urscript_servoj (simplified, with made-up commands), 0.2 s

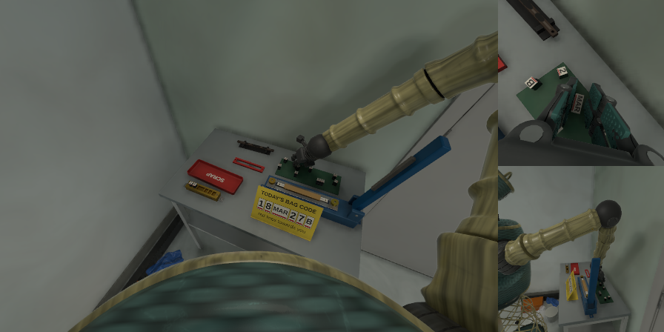R joints 123 33 18 117 38 27 107, 737 -258 50, 50 8 -86, 16 -99 -1, 23. Torso joints 686. Base. Head -2 49. Camera 128 -4 731, 65 -3 -76, -4 -100 0
servoj([2.1511, 0.5754, 0.3182, 2.0473, 0.6548, 0.4669, 1.8624])
rq_move(202)
set_torso([0.686])
set_base([0.000, 0.000, 0.0000])
set_head([-0.0402, 0.8609])

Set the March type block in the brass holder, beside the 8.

servoj([2.1440, 0.5797, 0.3237, 2.0476, 0.6477, 0.4728, 1.8645])
set_base([0.000, 0.000, -0.0001])
set_head([-0.0378, 0.8597])
